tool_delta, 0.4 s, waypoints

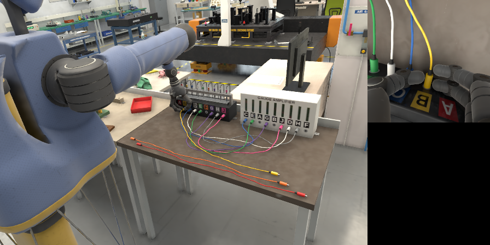R -79 742 1580, 18 98 -4, -88 19 43, 14, tips 0 -19 158, 15 17 160, -15 18 160. Base. Camera 779, -5 47 88, 99 10 0

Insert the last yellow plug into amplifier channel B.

R501499499500500500499t500501500i500499500m500499500 B500500500
